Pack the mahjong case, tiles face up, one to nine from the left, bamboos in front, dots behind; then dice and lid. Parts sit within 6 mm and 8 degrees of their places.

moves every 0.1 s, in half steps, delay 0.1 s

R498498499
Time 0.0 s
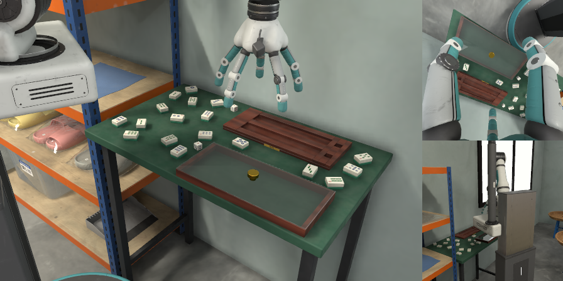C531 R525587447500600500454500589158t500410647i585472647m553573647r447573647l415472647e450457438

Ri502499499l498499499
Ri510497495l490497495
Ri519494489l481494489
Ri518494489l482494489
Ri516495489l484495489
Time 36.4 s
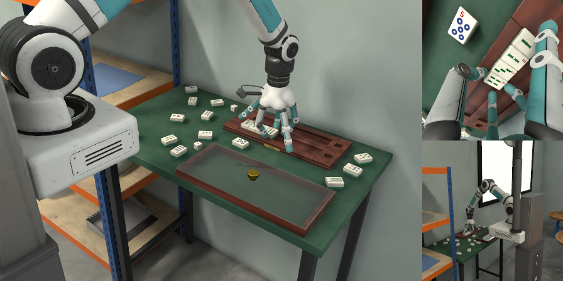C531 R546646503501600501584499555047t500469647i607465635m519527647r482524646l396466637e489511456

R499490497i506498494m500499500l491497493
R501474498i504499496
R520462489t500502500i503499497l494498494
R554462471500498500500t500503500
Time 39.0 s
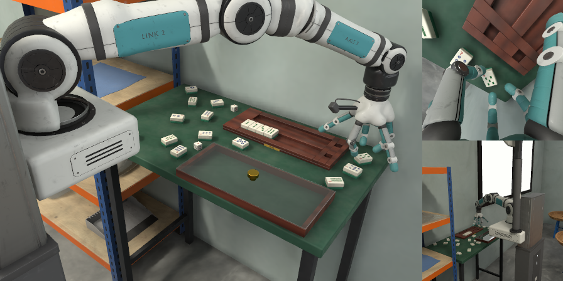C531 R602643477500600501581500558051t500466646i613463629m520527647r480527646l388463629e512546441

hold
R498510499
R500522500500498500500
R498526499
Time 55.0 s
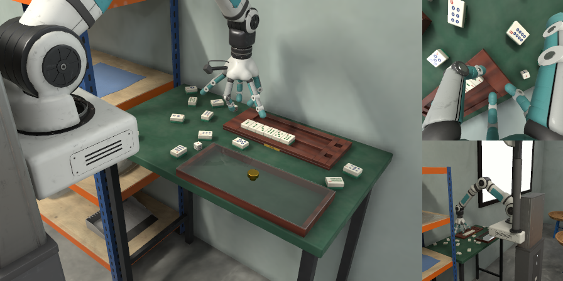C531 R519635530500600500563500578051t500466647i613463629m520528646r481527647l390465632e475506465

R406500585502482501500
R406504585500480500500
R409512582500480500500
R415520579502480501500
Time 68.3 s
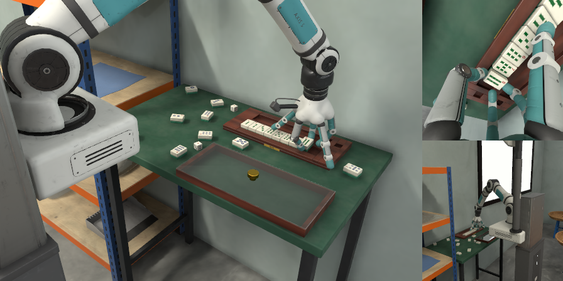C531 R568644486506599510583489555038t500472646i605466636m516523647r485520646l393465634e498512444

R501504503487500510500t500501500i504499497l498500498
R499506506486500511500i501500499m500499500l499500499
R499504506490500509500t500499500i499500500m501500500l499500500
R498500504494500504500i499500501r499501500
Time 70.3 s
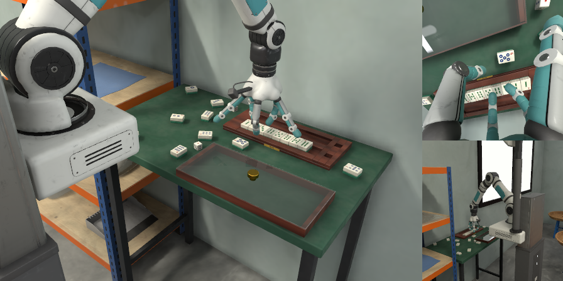C531 R530634492500600500527500596051t500467647i611464631m520528647r481527646l392465634e480496448

R369498519499446502500
R369498519499446502500
R369498519500446500500l498499498
R367498518502446501500
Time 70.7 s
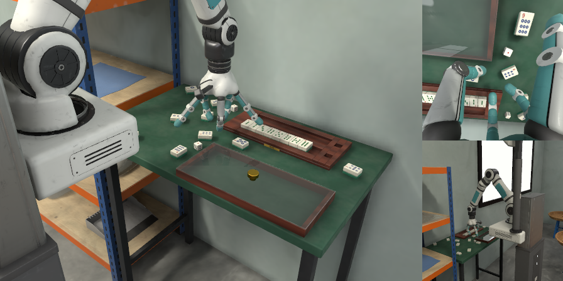C531 R502634497500600500486500599051t500467647i612464629m520528647r481527646l391465633e467488450

R367500518501446503500
R370502517499444502500l496499496
R372504518499444502500
R371508520502442501500l497499498
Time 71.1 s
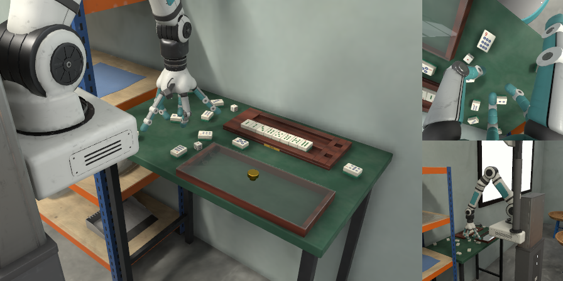C531 R474634501501600500447501585051t500467647i612464629m520528647r481527646l392465633e453484453

R372516518502440501500
R379524517499436502500l496499496
R405530513499442502500l497499497
R442532507501456503500
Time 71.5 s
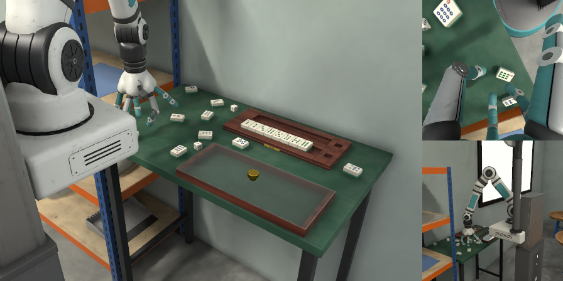C531 R448638505501600499415501553051t500467647i612464629m520528647r481527646l389464631e441485458

R474524504501474503500
hold
hold
hold
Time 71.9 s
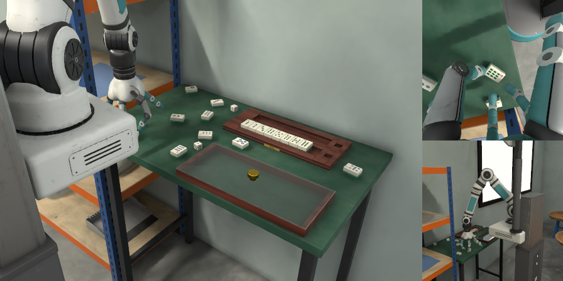C531 R443642506500600500408500539051t500467647i612464629m520528647r481527646l388464629e437488462

hold
hold
R502500496
hold
hold
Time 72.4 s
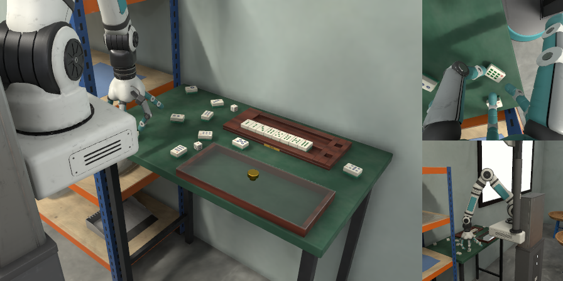C531 R443643506500600500408500539051t500467647i612464629m520528647r481527646l388464629e437488462

hold
R502510496
R502522496
R501526498
R501520498t500502500m499498500r500499501
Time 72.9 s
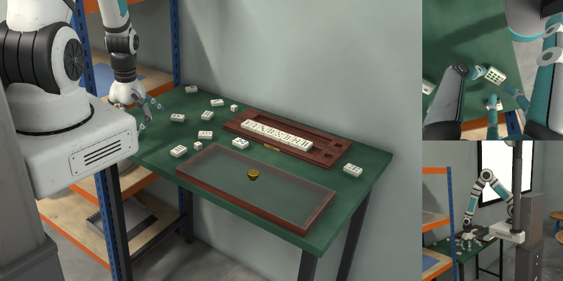C531 R443645506500600500408500539051t500467647i613464629m520528647r481527646l388463629e438489464

R499510497t500505500m497495500r502497501
Rt500505500
Rt500504500m497496500r503495500
Rt500502499i499500501m499498499r502498499l501500501
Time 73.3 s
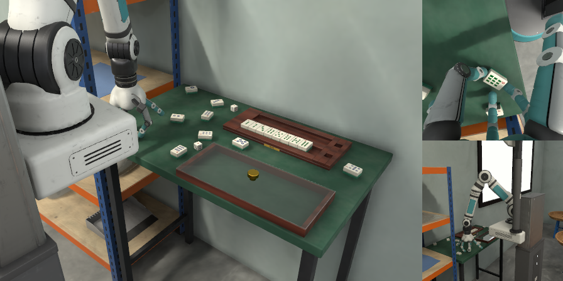C531 R443648506500600500408500539044t500471647i613464629m518524647r482525647l388463629e438491467

Rt500502499i497501503r501498499l503501503
R501494498t500502499i496501503m499498499r501499499l504501503
R502480496500502500500i498501502l503501503
R509462495500510500500i499500501l502501502
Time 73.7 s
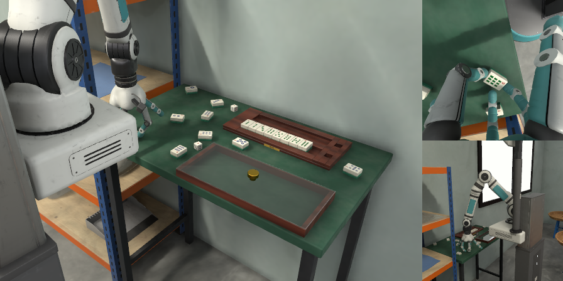C531 R443648506500600500408500539040t500472646i610464632m517523646r484522646l390464632e438491466

R539446491503530499500i498500501l502501502
R574438485503550497500i499500501l501500500
R604448478503560499500
R616464475503558499500i499501501l501500500
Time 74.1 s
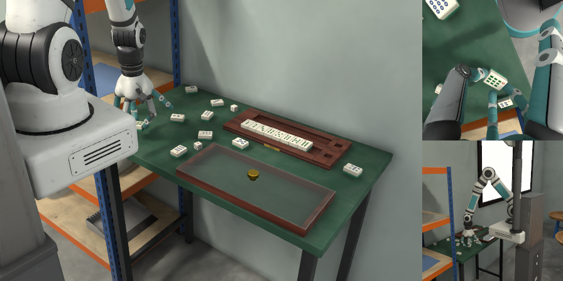C531 R451638504501600501418500557040t500472646i608465633m517523647r484522646l393465634e441484457

R622478475503556499500i500500499
R624484476503554497500
R625490474503552499500i499500500
R627492475503552499500
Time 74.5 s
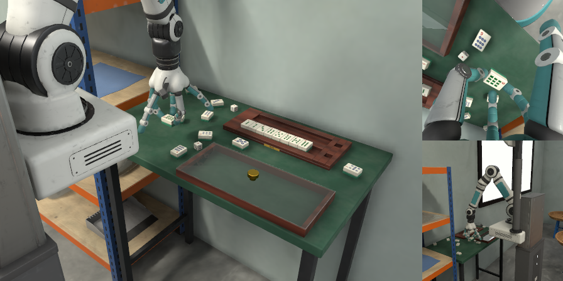C531 R476632499502600503449498586040t500472646i608465633m517523647r484522646l393465634e452482450

R627496475503550499500
R627496475503550497500
R626498472503550497500
R625498474504550500500
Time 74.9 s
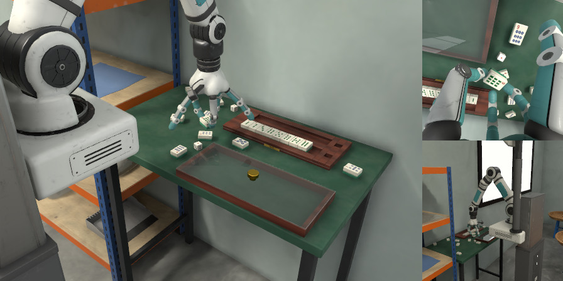C531 R503631495503600505484496599040t500472646i607465634m517523647r484522646l393465634e464485447

R625500474504550500500
R627500475504550500500
R627500475504550500500
R625502474504552500500
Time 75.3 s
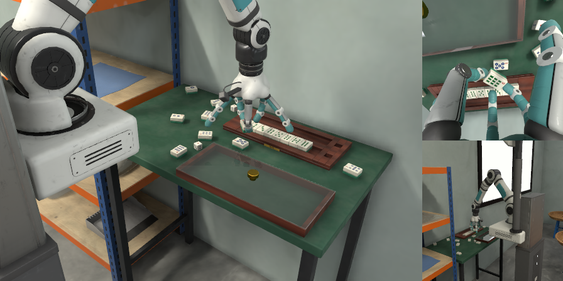C531 R530631490504600506521493598040t500472646i607465634m517523647r484522646l393465634e476491445

R625506474504554500500
R622508475506556501500
R617516477506558501500
R606524479506558501500
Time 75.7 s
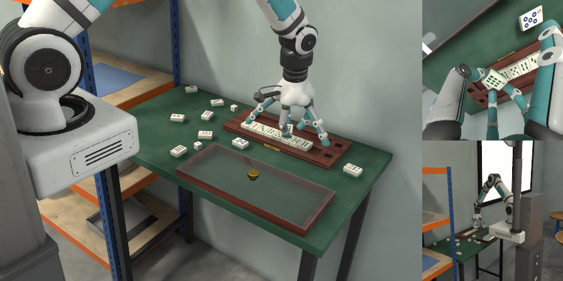C531 R557633485505600508557490581040t500472646i607465634m517523647r484522646l393465634e489500442

R570528485506546501500
R534526491504530500500
R510514498503516499500
R500504500
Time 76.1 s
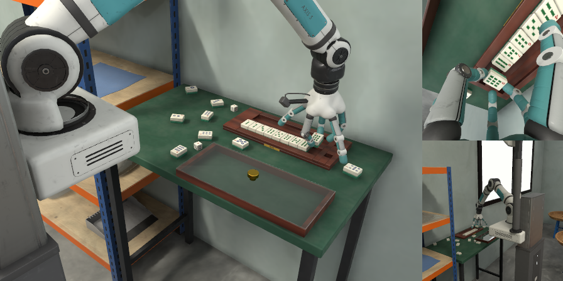C531 R573639481507599510581489557040t500472646i607465634m517523647r484522646l393465634e499511441

hold
hold
hold
hold
hold
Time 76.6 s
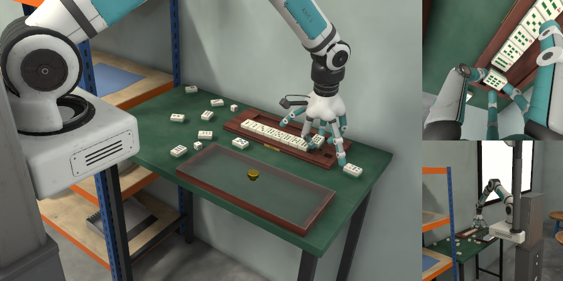C531 R574640482508599510583488555040t500472646i607465634m517523647r484522646l393465634e499511441

R498496499
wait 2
R498498499
hold
R498504499
R496514500
